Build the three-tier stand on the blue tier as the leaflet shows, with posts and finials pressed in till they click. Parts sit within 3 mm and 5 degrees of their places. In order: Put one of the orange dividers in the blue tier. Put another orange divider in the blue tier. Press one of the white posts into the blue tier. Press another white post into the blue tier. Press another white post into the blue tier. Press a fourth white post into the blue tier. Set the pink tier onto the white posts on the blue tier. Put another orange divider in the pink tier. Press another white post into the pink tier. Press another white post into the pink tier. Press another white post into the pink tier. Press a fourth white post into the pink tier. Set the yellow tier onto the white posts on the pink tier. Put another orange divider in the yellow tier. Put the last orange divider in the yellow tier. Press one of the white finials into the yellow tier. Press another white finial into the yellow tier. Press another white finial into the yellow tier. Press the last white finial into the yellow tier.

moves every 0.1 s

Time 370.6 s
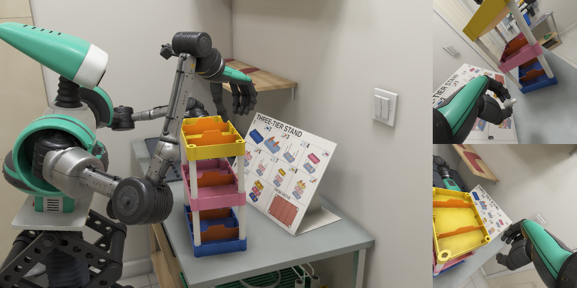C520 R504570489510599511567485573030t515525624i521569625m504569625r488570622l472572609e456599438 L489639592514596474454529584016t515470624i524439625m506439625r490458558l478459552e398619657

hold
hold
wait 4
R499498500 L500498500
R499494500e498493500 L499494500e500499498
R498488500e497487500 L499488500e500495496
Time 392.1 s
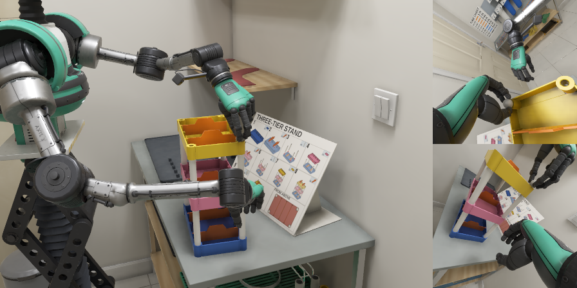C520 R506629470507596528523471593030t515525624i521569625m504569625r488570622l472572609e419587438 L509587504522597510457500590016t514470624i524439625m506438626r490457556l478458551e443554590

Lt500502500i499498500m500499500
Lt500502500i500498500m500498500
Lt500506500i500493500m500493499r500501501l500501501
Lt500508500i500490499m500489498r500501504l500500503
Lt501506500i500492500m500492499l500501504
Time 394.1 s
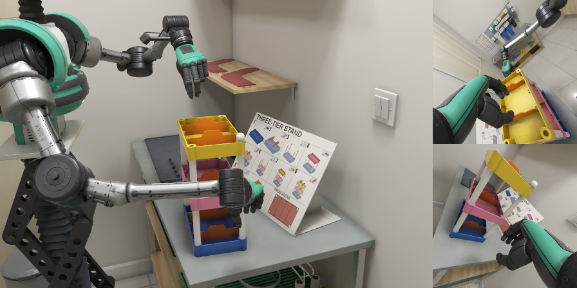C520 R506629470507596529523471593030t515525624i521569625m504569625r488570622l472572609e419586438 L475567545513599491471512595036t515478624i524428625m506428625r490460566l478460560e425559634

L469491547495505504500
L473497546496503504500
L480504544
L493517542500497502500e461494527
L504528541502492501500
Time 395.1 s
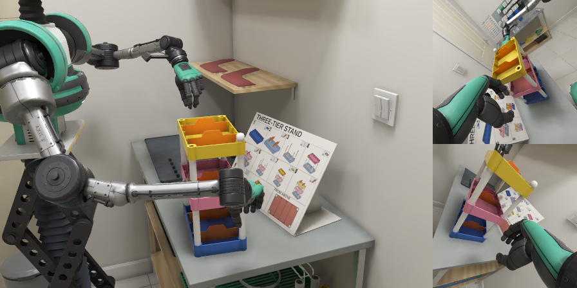C520 R506629470507596528523471593030t515525624i521569625m504569625r488570622l472572609e419587438 L472589588512599495452510587036t515478624i524428625m506428625r490460566l478460560e389556658

L513537539504488499500
L514537539504488499500
L514538539504488499500
L514538538504489499500
L513537538504488499500
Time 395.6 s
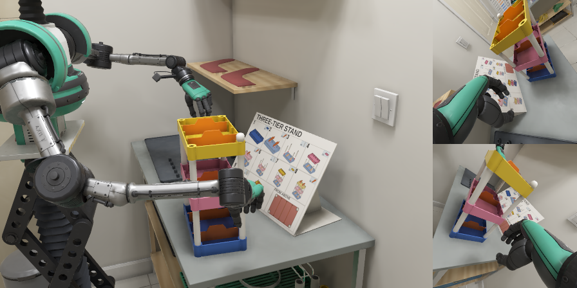C520 R506629470507596528523471593030t515525624i521569625m504569625r488570622l472572609e419587438 L479609608513599503435506576036t515478624i524428625m506428625r490460566l478460560e383556659

L513537538504488499500
L513538539504488499500
L514538539504488499500
L514538538504488499500
L514537538504488499500
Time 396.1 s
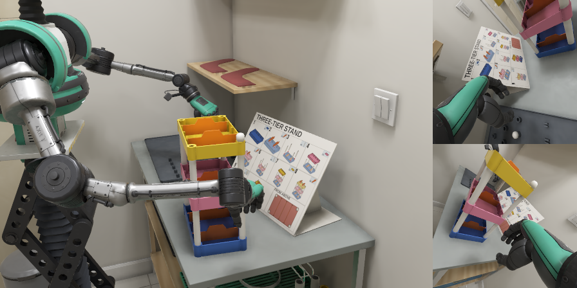C520 R506629470507596528523471593030t515525624i521569625m504569625r488570622l472572609e419587438 L486628629512599512421502561036t515478624i524428625m506428625r490460566l478460560e383560657

L514538538504488499500
L514538538504488499500
L514537537503488499500
L513536537503489499500
L512533534504490498500e515514488
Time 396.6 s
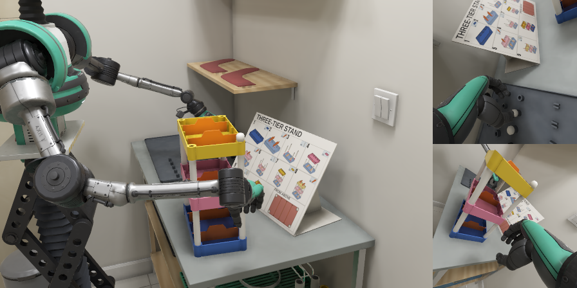C520 R506629470507596528523471593030t515525624i521569625m504569625r488570622l472572609e419587438 L493647649509598520410500544036t515478624i524428625m506428625r490460566l478460560e388570652

L510525525503492499500
L507516516502494499500
L504507507
L501502502
hold
hold
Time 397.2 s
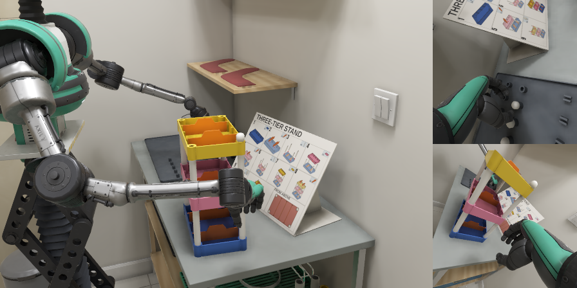C520 R506629470507596528523471593030t515525624i521569625m504569625r488570622l472572609e419587438 L495653655509597523407500537036t515478624i524428625m506428625r490460566l478460560e392573649

hold
L500503500
L501506501
L501511502
L502515503
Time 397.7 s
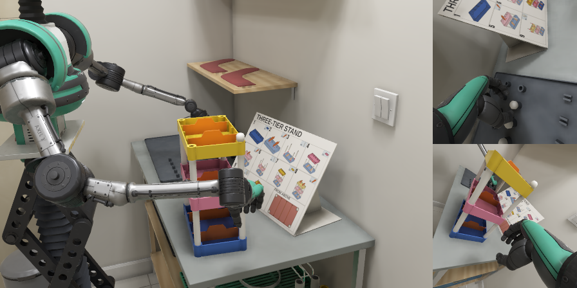C520 R506629470507596528523471593030t515525624i521569625m504569625r488570622l472572609e419586438 L495656655509597523407500537036t515478624i524428625m506428625r490460566l478460560e394574648

L502517503
L502517503
L502513503
L501509502
L501503500500501500500
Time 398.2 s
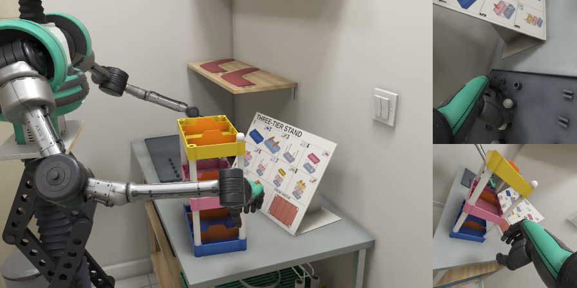C520 R506629470507596528523471593030t515525624i521569625m504569625r488570622l472572609e419587438 L496663657509597523407500538036t515478624i524428625m506428625r490460566l478460560e397578643

hold
L500499500
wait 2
Lt500496500i500505500m500505500
hold
Lt500496500i500505500
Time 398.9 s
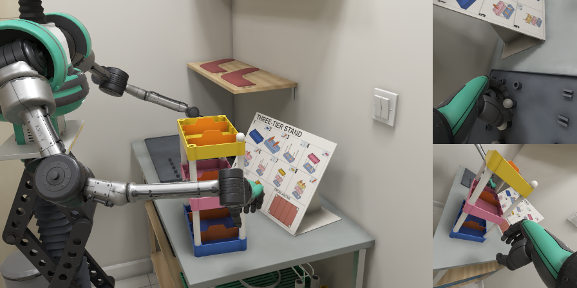C520 R506629470507596528523471593030t515525624i521569625m504569625r488570622l472572609e419586438 L496663657509597523408500538028t515475624i524432625m506432625r490460566l478460560e397578643

Lt500497500i500505500m501505500
Lt500497500i500505500
Lt500497500i500505500m500505500
Lt500497500i500505500m500505500
Lt499497500i500505500m499500500
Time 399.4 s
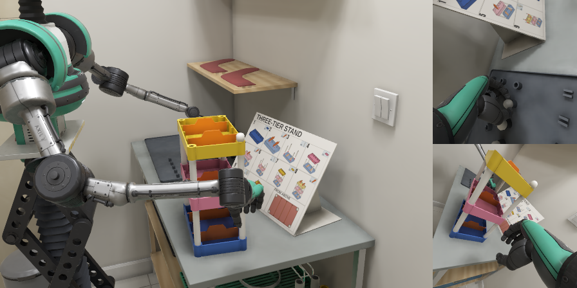C520 R506629470507596528523471593030t515525624i521569625m504569625r488570622l472572609e419586438 L497663657509597523408500538019t516472624i524439626m506437625r490460566l478460560e397578643

Lt499496500i500506500m500499500
Li500506500
Lt500496501i499501500
Lt501498499i499503498m500502499
Lt501494498i499504498m500504499r500500497l501500498
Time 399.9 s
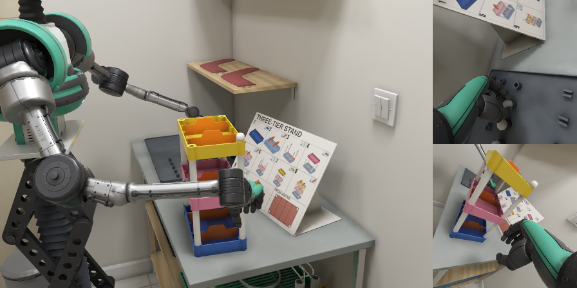C520 R506629470507596528523471593030t515525624i521569625m504569625r488570622l472572609e419586438 L496663657509597523408500538014t515469625i524442626m506437625r490460566l478460560e397578643

Li499505498
Lt501495499i499504499r500500497l501500497
Lt501496499r500500497
Ll500500498
Lr500499497l500500498
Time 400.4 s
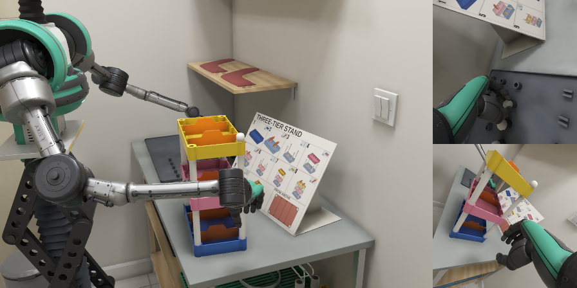C520 R506629470507596528523471593030t515525624i521569625m504569625r488570622l472572609e419587438 L496663657509597523408500538013t515468624i524443625m506438625r490460562l479460556e397578643

hold
L500499500
L500497500
L500493501
L500487500
L499480497500501500500
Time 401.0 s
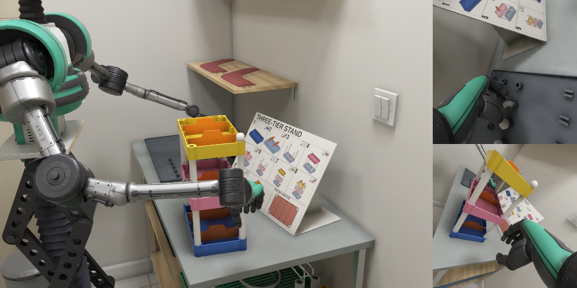C520 R506629470507596528523471593030t515525624i521569625m504569625r488570622l472572609e419587438 L496660657509597523408500538012t515468624i524444625m506438625r490459560l479460555e396577645

L497474490500503500500
L494468481500506500500
L491464470500510500500t500498500i500502500m500501500r500499499l500499499
L488462463500513500500t499502501i501500501m500501501r500501506l500501505
L487461460500514500500t499499501i501502501m500504501
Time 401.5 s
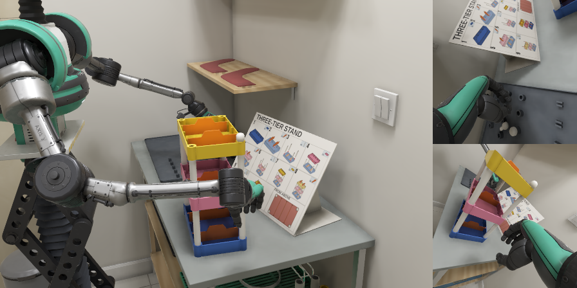C520 R506629470507596528523471593030t515525624i521569625m504569625r488570622l472572609e419586438 L493644645513597522413500550006t516464623i523447625m506440625r490459561l478460555e389569652

L487461460500514500500t499498501i500503500
L488460459499513500500t500496501i500503500m500505500
L489464462499512500500t500496500m500506500
L493478477499508501500t500495500m500506500
Lt500497499i499501499m500501499
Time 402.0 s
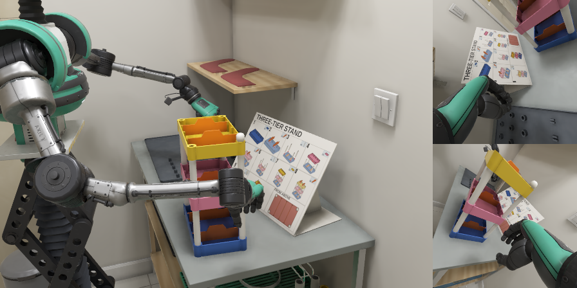C520 R506629470507596528523471593030t515525624i521569625m504569625r488570622l472572609e419586438 L487627627517597519425500567000t515460624i524449626m506448626r490460566l478461560e384561657

Lt501493498i499503499m500502498r500500498l501499498
Lt501492498i499504499m500503498r500500497l501499497
L500501502500499500500t501495498i499502499m500502499r500500498l501500498
L500503506499496500500t500505500i501494501m500493501l501500500
L501507513498492501500t500516500i501485501m500487500r500500502l500500502
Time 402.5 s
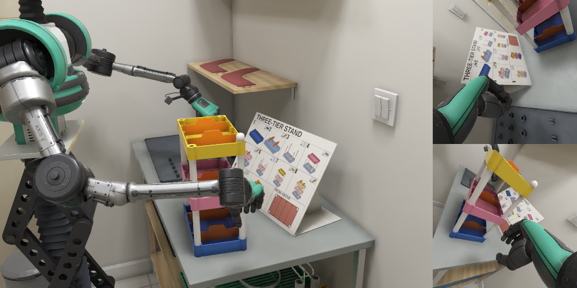C520 R506629470507596528523471593030t515525624i521569625m504569625r488570622l472572609e419587438 L487628628516597519424500565000t515459624i524449625m507448625r490460564l479461557e384562657

L503512521497488501500t500520501i500481500m501482501l500500502
L504516526496484501500i500484500m500485500r500500502
L504518530495482501500i499491499
L504517531494482502500m499497500
L503517531495482502500
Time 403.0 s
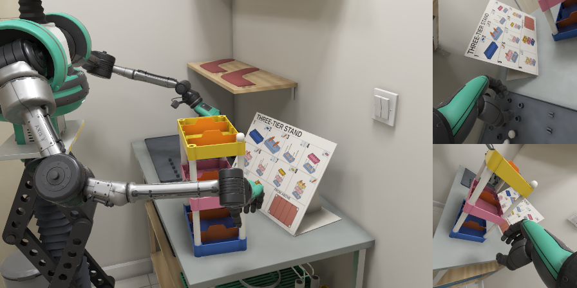C520 R506629470507596528523471593030t515525624i521569625m504569625r488570622l472572609e419587438 L489635641509599514410502543035t515478625i524429625m506428625r490460566l479461559e384564656

L503518531495481502500
L504519531495481501500
L504518531495481501500
L504518530495482501500
L504517531496482502500
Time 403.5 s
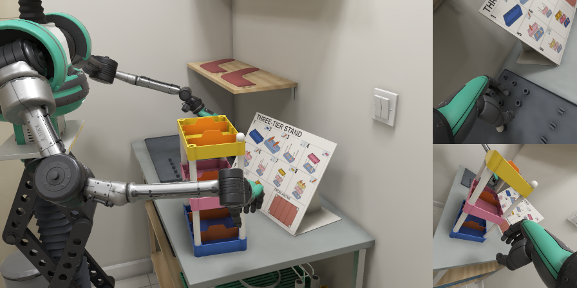C520 R506629470507596528523471593030t515525624i521569625m504569625r488570622l472572609e419587438 L491645657503600506401502511035t515479625i523428625m506428625r490460566l479461559e387569653

L503517529496482502500
L503515525496485501500
L502511518497489500500
L502505511499493500500
L500502505
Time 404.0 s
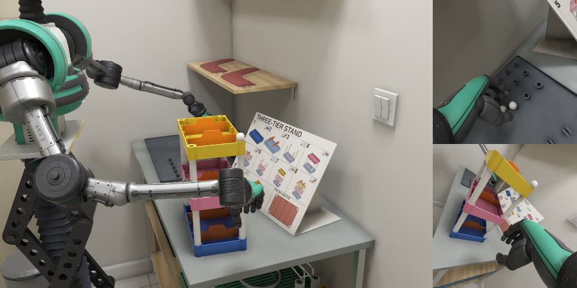C520 R506629470507596528523471593030t515525624i521569625m504569625r488570622l472572609e419587438 L492651667500600500401500488035t515479625i523428625m506428625r490460566l479461559e391573649

hold
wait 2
L500500500
hold
hold
L501502501
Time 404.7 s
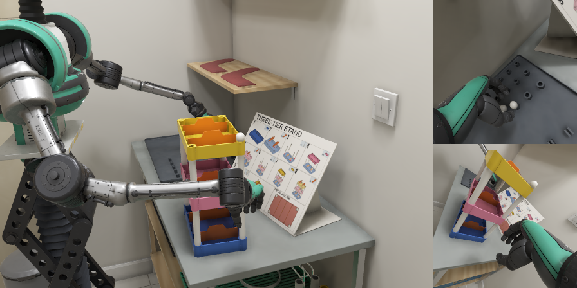C520 R506629470507596528523471593030t515525624i521569625m504569625r488570622l472572609e419586438 L492652668500600500401500487035t515479625i523428625m506428625r490460566l479461559e391573649

L501506502
L501512502500499500500
L502516501
L501518500
L500517500500500500500
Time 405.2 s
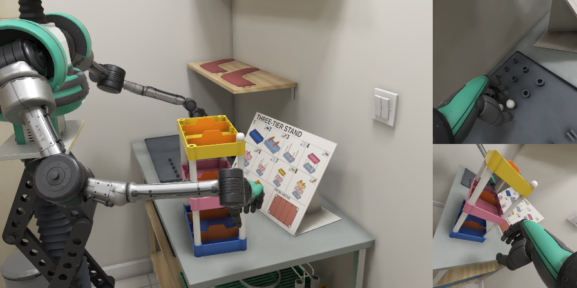C520 R506629470507596528523471593030t515525624i521569625m504569625r488570622l472572609e419587438 L493659669500600500401500486035t515479625i523428625m506428625r490460566l479461559e394576646

L500514500
L500510500
hold
hold
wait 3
L500500500t500493500i500504500m500505500
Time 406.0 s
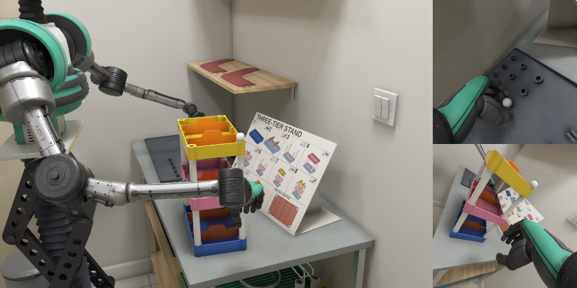C520 R506629470507596528523471593030t515525624i521569625m504569625r488570622l472572609e419586438 L493662669500600500401500486035t515479625i523428625m506428625r490460566l479461559e396578644

hold
Lt500493500i500504500m500505500
Lt500494500i500504500m500501500
Lt500495500i500504500
Lt500495500i500504500m500499500
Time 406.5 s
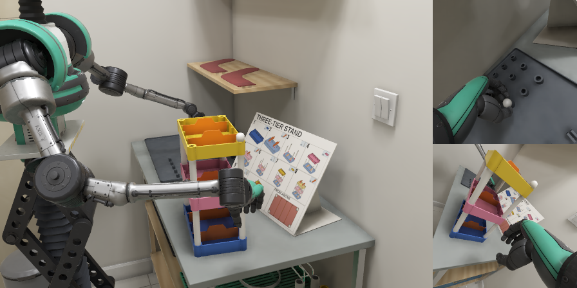C520 R506629470507596528523471593030t515525624i521569625m504569625r488570622l472572609e419586438 L493662669500600500401500486020t515469625i523435625m506432626r490460566l479461559e397578644

Lt500495500i500504500
Lt500495500i500504500
Lt500495500i500505500
Lt500495500i500505500
Lt500494500i500505500
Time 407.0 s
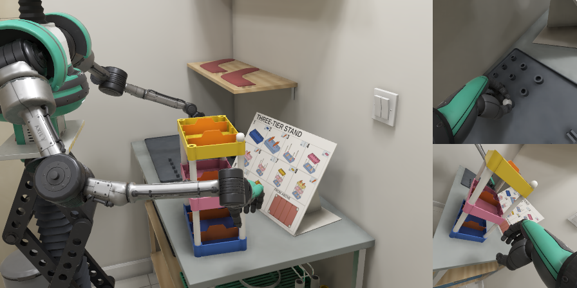C520 R506629470507596528523471593030t515525624i521569625m504569625r488570622l472572609e419586438 L493662669500600500401500486012t515462625i524440626m506432626r490460566l479461559e396578644

Lt500499500i500506500
Lt500500499i500507499
Li500508499
Lt500493498i499503499m500502499
Lt501489497i498503498m500504498r500500498l500500498
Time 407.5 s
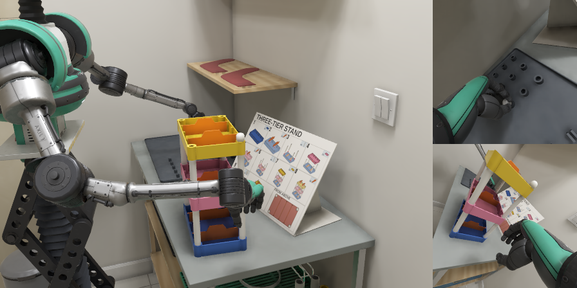C520 R506629470507596528523471593030t515525624i521569625m504569625r488570622l472572609e419587438 L493662669500600500401500486007t515461624i524448626m506432625r490460566l479461559e396578644

Lr500500497
Lt500494498m500504499l501500497
Lt500496499i500501500r500500497
Lr500500497l501499498
Ll500499498
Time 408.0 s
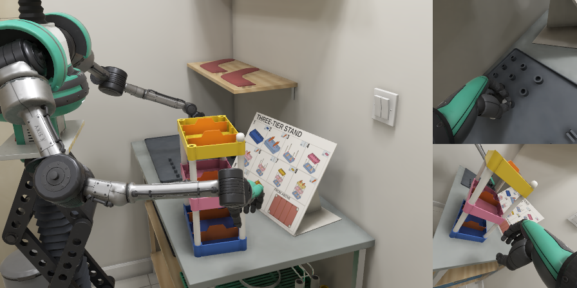C520 R506629470507596528523471593030t515525624i521569625m504569625r488570622l472572609e419586438 L493662669500600500401500486004t515458624i523447625m506432625r490460562l479461556e396578644

Lt500497499m500502499r500500499l500500499
Lt500499500i500500499m500499500r500500502l500501501
Lt500501500i500499500r500500502
Lt500502500i500498500m500498500
Lt500503499i500497500m500498500
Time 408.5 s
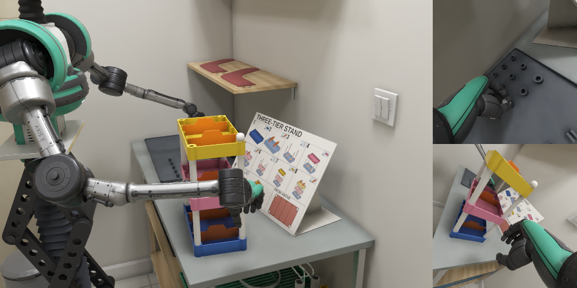C520 R506629470507596528523471593030t515525624i521569625m504569625r488570622l472572609e419587438 L493662669500600500401500486006t516460624i523446625m506430625r490460563l479461556e396578644

Lt500503500i500496500m500497500
Lt499514500i500487500m500492500r500500501l500500502
Lt500517500i500481500m500488500r500500502
Lt500514500i500479500m500492500
Li500488500m500498500r500500502l500500502
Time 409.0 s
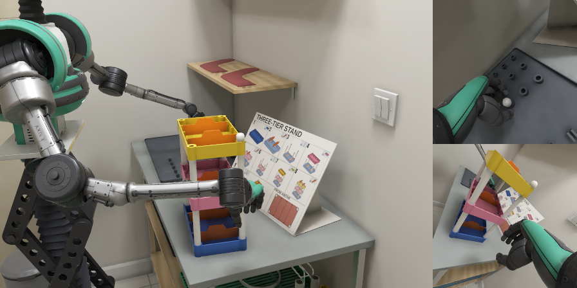C520 R506629470507596528523471593030t515525624i521569625m504569625r488570622l472572609e419587438 L492662669500600500401500486037t515475624i523428624m506419625r490460564l479461558e396578644

Lt500503500i500499501m500502500
Li500504501m500504500
Lm500504500
Li500502500m500505500
Lm500504500
